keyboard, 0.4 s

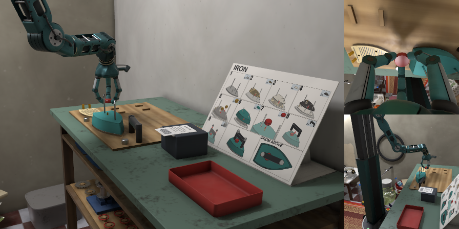R -256 349 1499, -1 100 -1, 8 -1 -100, 29, tips 0 -22 152, 20 12 152, -20 11 151. Base. Camera 440, 0 26 96, 100 -1 0

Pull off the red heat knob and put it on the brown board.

> f52 x15
